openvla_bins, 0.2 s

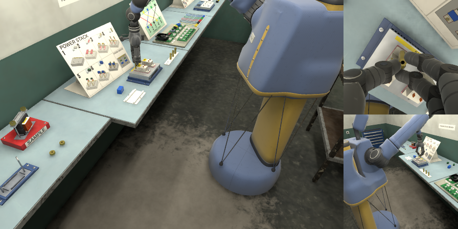R -208 -321 1417, -2 78 63, -23 -62 75, 0, tips 0 -11 176, 15 15 178, -15 1 174. Base. Camera 1579, 3 -77 -63

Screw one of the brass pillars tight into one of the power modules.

127 129 127 128 189 177 0 128 127 128 128 128 128 128 128 128 128 128 128
